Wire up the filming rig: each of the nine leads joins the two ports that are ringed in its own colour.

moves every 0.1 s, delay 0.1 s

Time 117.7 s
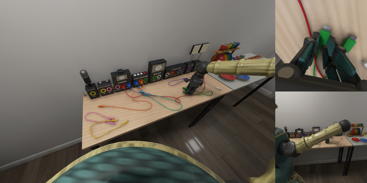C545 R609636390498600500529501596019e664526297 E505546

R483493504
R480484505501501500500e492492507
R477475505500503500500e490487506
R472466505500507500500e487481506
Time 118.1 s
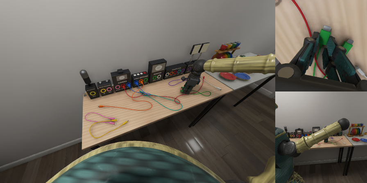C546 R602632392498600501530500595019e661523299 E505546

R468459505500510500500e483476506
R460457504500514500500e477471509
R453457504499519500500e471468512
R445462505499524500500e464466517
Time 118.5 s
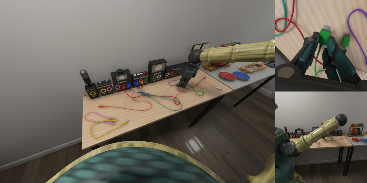C546 R588616394498600501544500590019e653513302 E505546

R440471505500526500500e458468521
R435479506500526500500e452469525
R434487506499525500500e449474527
R437495506499523500500e449480526
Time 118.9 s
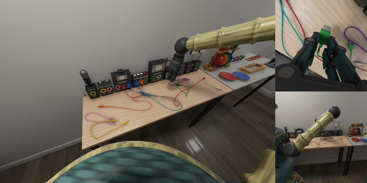C546 R562603396499600502574500567019e635498311 E505546

R442501506500519500500e452485524
R451507505500514500500e459492522
R460512505500510501500e466498520
R471519505500506501500e474503518
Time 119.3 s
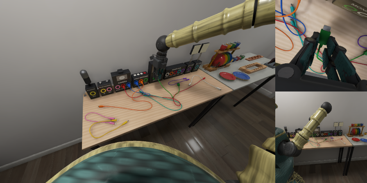C546 R537602399501600501590499543019e613491322 E505546

R480524504e482508517
R488528504500501500500e487511517
R493528506e490512516
R495524507e493512513
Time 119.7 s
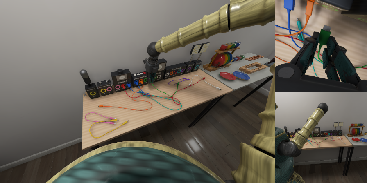C546 R527612401500600500593500537019e603494330 E505546

R496519507
R497513508
R498507507
R498504505
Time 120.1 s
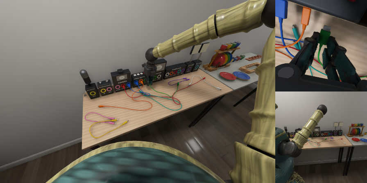C546 R525621404500600500593500537019e600499335 E505546

R498501504
hold
R499499501
hold
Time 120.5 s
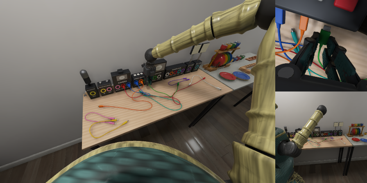C546 R525622406500600500593500537019e599500337 E505546

hold
R500500500
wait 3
R500500500
R501500501
hold
R500500502
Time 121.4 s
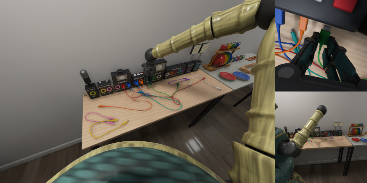C546 R525622406500600501593500537019e599500337 E505546

R499500503
R498500504
R497500505
R497500506
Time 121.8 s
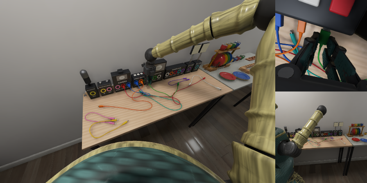C546 R525622407500600501593500537019e598500337 E505546

R497499507
R497499507
R497499509
R497499509
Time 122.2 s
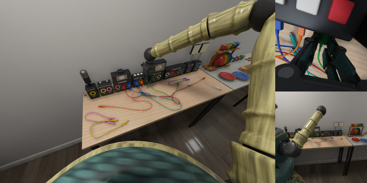C545 R524622409501600499593500537019e597502339 E505546

R496499509
R497500508
hold
R498500506
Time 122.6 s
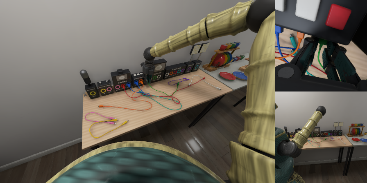C545 R523622411501600499593500537019e596502340 E505546

R498500505
R498500504
R499500503
R499500502
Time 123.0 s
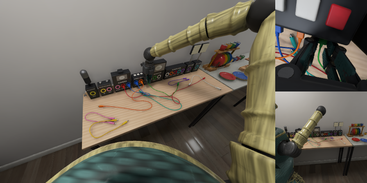C545 R523622410501600499593500537019e596502340 E505546

Re504501500
R499499502
hold
R500499502
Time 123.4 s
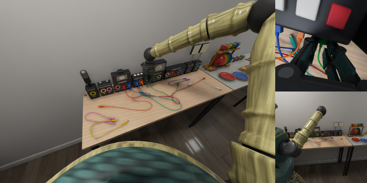C546 R523622410501600500593500537019e597502339 E505546

hold
R500499501501501500515
hold
hold
R499500500
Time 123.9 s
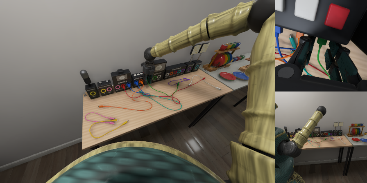C546 R524622410501600500593499537035e597502339 E505546

hold
R499499500
R499498500
R500496499
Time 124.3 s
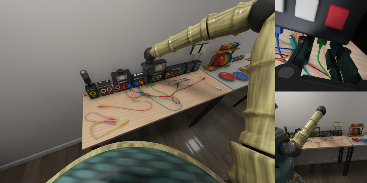C546 R523622410501600500593499537034e597502339 E505546

R500494498
R501489498
R503484498500500500507
R506478497500501501500
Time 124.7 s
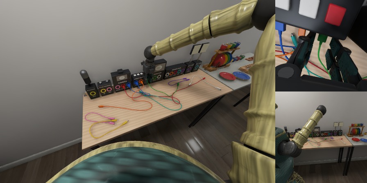C546 R524618410501600501593499537034e597500337 E505546

R510474497500503501514e513489486
R518472498501506500500e516488482
R527473499502509500507e519487479
R537478500502512500500e523487477
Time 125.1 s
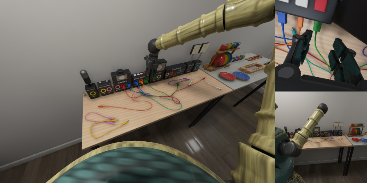C546 R530607409500600502595500530052e603495331 E505546

R545485501503515501500e525489476
R554496502503518500500e527492476
R559506502504520500500e526496478
R562517503505521500500e524499482
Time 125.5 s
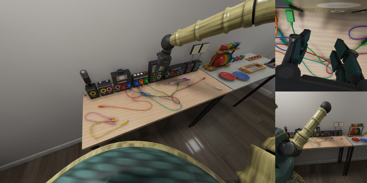C546 R551602410500600507600500506056e614491321 E505546

R562527502504521499500e520502487
R557532503504519498500e514505493
R552535503504518498500
R543533503503515499500
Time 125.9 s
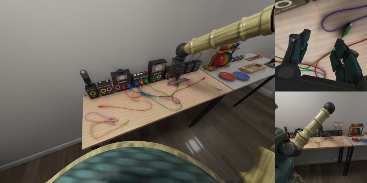C546 R578614411503599513597500476056e623492315 E505546

R535529502502512499500
R525522501502508498500e502505504
R516514501502505498500
R508507500501503499500
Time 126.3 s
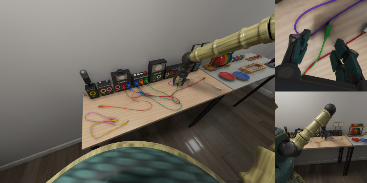C546 R592626411507599515592500461056e626495316 E505546

R503503500
hold
R500500500
hold
hold
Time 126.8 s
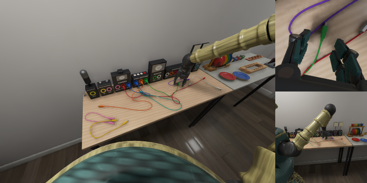C546 R594627412508598516591500459056e626495316 E505546

R500502500500500500460
R500505501500499500500
R500509501500498500500
R501511501500497500500
R501511501500497500500
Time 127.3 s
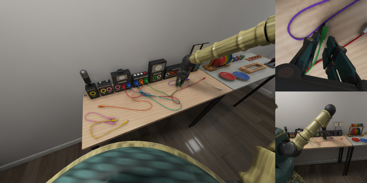C546 R594630412507598516592500460015e626496318 E505546

R501511501500498500500
R500509501500498500500
R500506501
hold
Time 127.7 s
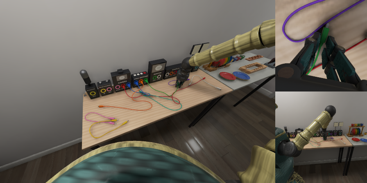C546 R594635412507599516593499464016e626499320 E505546

R500500500
R500500500501500500484
hold
hold
